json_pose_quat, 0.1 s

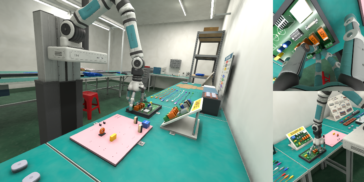R 492 120 26, 0 -1 -100, -100 0 0, 11, tips 0 -13 147, 98 -31 141, 8 11 146, -8 11 147, -97 -31 140. Base. Camera 850 -522 275, -47 86 -22, 86 50 9
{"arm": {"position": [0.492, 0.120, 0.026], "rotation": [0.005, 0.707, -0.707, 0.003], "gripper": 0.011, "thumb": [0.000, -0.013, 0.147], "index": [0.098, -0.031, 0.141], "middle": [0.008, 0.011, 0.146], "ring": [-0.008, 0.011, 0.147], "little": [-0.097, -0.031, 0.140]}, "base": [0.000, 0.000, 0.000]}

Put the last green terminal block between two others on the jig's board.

{"arm": {"position": [0.493, 0.120, 0.026], "rotation": [0.004, 0.707, -0.707, 0.003], "gripper": 0.000, "thumb": [0.000, -0.010, 0.146], "middle": [0.008, 0.009, 0.145], "ring": [-0.008, 0.009, 0.146]}}
